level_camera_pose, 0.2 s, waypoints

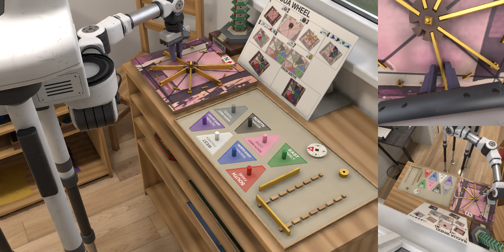R -87 900 1464, 0 100 0, -73 0 -69, 19. Base. Camera 939, -3 65 76, 100 4 0
R478725616500600500427500431019 B500500500

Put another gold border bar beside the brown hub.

R478723616
